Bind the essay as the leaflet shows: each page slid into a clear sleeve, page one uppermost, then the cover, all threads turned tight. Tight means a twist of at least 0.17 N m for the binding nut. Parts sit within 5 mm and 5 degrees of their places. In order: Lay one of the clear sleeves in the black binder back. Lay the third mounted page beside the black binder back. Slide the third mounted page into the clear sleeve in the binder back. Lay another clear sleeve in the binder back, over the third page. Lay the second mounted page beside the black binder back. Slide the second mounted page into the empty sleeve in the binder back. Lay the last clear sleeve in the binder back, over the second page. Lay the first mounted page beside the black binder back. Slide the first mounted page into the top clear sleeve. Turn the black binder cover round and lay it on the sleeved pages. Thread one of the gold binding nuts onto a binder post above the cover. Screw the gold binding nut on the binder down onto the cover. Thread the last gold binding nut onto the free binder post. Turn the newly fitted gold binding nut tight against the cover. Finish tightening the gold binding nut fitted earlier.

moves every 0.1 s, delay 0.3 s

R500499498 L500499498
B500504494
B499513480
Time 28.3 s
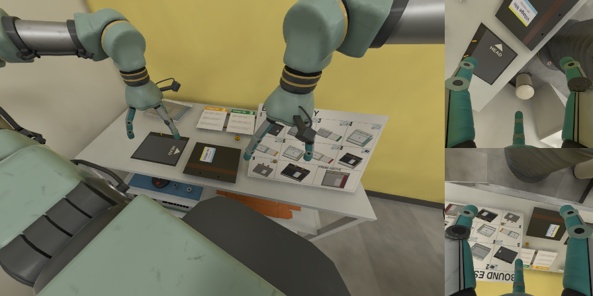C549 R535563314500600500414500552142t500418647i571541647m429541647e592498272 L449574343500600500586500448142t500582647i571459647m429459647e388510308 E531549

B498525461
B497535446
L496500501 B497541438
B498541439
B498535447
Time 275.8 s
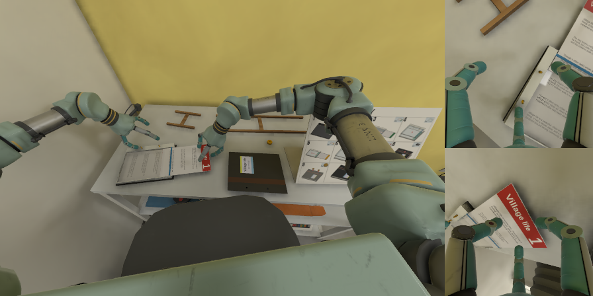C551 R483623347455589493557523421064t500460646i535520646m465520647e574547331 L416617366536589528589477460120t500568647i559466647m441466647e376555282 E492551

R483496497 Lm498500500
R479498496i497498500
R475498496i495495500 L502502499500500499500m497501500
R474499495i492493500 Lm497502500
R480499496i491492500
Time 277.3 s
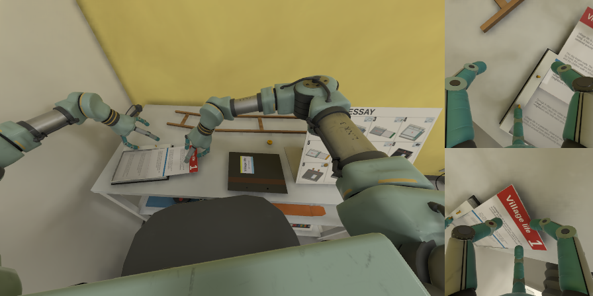C551 R470622345456589493557522421057t500460646i527513646m465520647e562548333 L415618367534590528589479459120t500568647i559466647m441464646e377555283 E492551

R487498497i503502500
R481497497i504503500 L503502498
R479498496i504503500
R482498496i504503501
R489498497i504503501 Lm500505501
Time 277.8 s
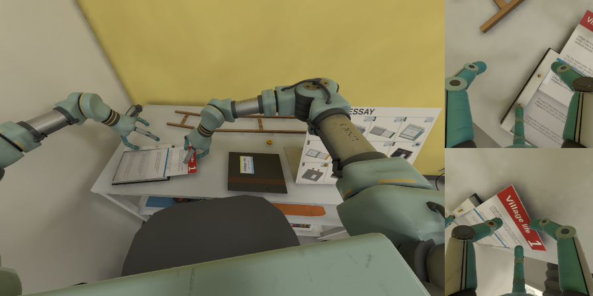C551 R468623344453588493556524421058t500460646i528514645m465520647e562549333 L415618367534590528589479459119t500568647i559466647m441468647e376555283 E492551

Ri504503501
Lm499503501
R501499499i503502500 Lm499503500
Ri501501500 Lm499502500
R499499499
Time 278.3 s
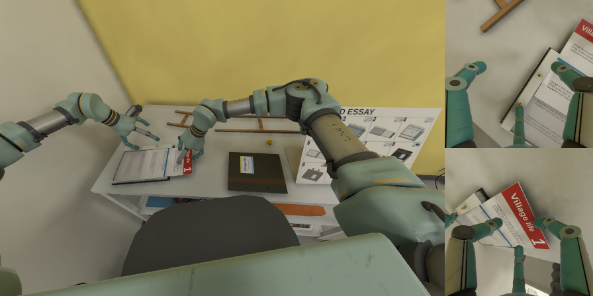C551 R462622343453588493556524421063t500460646i534519646m465520647e556549333 L416618367534590528589479459118t500568647i559466647m442468647e376555283 E492551

R489499497 Lm499502500
R476499495500500499500e471498499
R462499492e459498497 Lm498501501
R456499491501500498500e452499495 Lm498501501
R456499491
R461499492 Lm498501500
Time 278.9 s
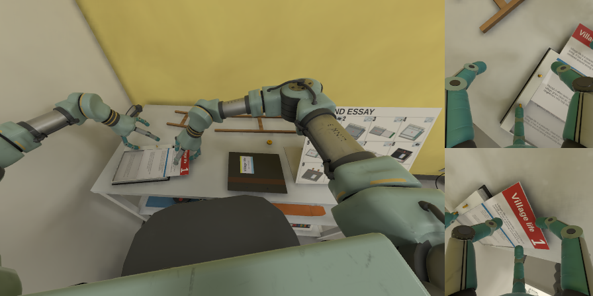C551 R458623342454588493556523421064t500460646i535520646m465520647e553549333 L416618367534590528589479459119t500568647i559466647m442467646e376555283 E492551

R469498494
R476498496i499500500
R482498497 Lm498500500
R485499498 Lm498500500
R490498498
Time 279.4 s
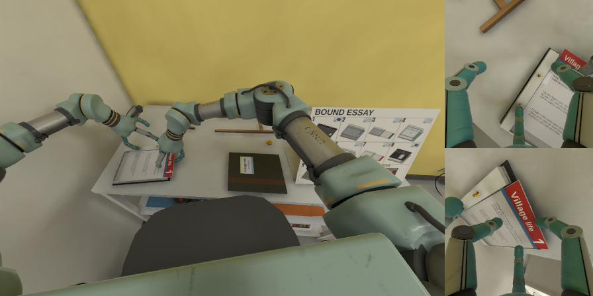C551 R442623340455589493557523421064t500460646i535520646m465520647e536550331 L416619367534590528589478460119t500568647i559466647m442467647e377555283 E492551

Lm497500500
R498499498500500500500 Lm497500500
hold
R500500499i498498500
Lm497500500
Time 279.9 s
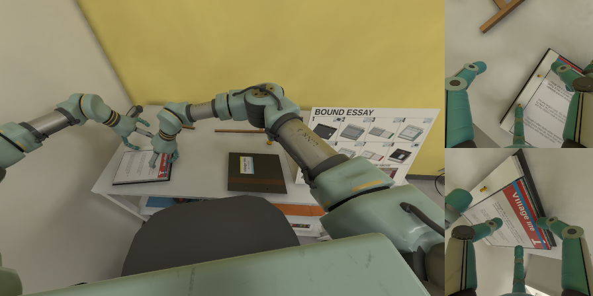C551 R437623339455589494557523421065t500460646i536522646m465520647e530551330 L416619367534590528589478460119t500568647i559466647m442467647e376555283 E492551

R503498499i497497500 L502498498
R509494500 L502492498
R512485500 L502484498
R510473500i497498500 L502475499
R506466499i499500500 L502471499m501500500
R503467499i501501500 L501473499m502500500
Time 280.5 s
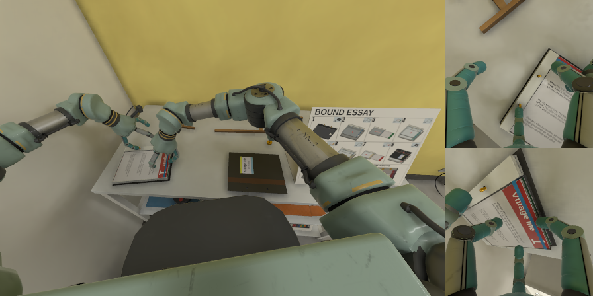C551 R437623339456589493557522421064t500460646i535520647m465520647e530550330 L416618367535590528589478460120t500568647i559466647m440466647e376555283 E492551

R501475498 L500481498
L500489499
R501493499
hold
hold
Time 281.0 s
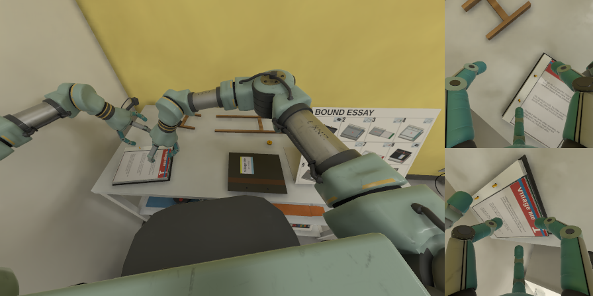C551 R440612339455589494557523421063t500460646i534519647m465520647e534543331 L416609367536589528589477460120t500568647i559466647m440466647e375551282 E492551

hold
R507499490502502497500 L506499495498505503500t500497500i497502500m504501500
R513500481503503493500 L512501490495511506500t500489500i490506500m511505500
R521502469505505488500 L522503483492519510500m510506500
R528503461507506486500 L531505478489525513500t500492500i490506500m510506500
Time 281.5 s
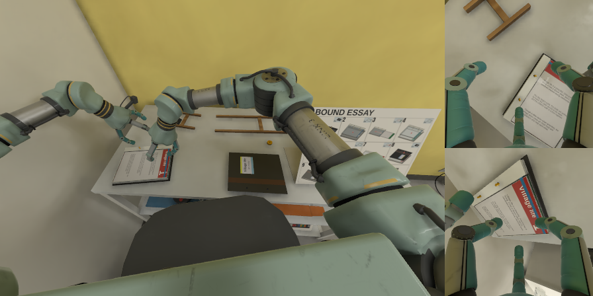C551 R440611339455589493557523421063t500460646i534520646m465520647e534542331 L416608366536589528589477460120t500568647i559466647m441466647e375550282 E492551

R533504453509508484500 L538507473487530514500t500495500i490506500m510506500
R536505450511509484500 L541508471485533514500t500496500i490506500m510506500
R535505452511509485500 L540508471484532512500t500495500i490506500m510506500
R532505458511508488500 L536507474485529509500t500493500i496502500m504502500
R526503466509506491500 L529505479487524507500t500492500i496502500m504502500
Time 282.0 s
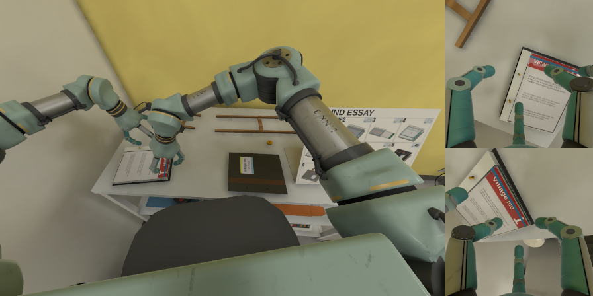C551 R449612326471596504554520418063t500460646i534520646m465520647e533532329 L426611358527596507576483437089t500555647i544474647m456475647e381546289 E492551

R519502474507505493500 L522504484490518505500t500489500i496502500m504502500
R512501484 L514501490494511503500t500494499i489506498m510506498
Lt500497500i498501500m502501500
R503499497501500499500 L503499497t500493498i492504498m508504498
Lt500498500i503498501m497498501
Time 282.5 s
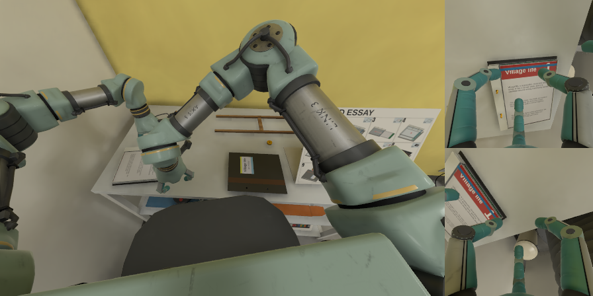C551 R460614312486597520549524416063t500460646i534520646m465520647e524521325 L438614349513597481551477417068t500543647i536479647m464479647e393542300 E492551

hold
hold
Li502499500 B500499497
R501499499 B499497488
B497493474
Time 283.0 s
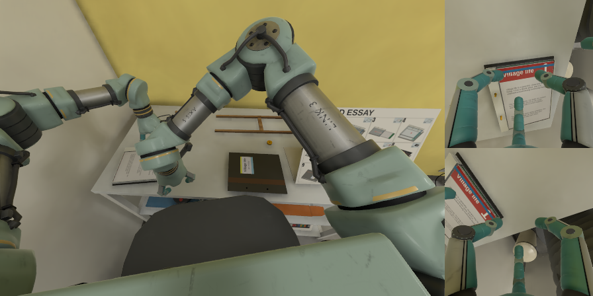C551 R461614311488597521549524416063t500460646i534520646m465520647e523520324 L439614348512597480549476416062t500539646i533480647m467480647e395542301 E492551

B495488460
B494485447
B492482437
B491480429
B491479424
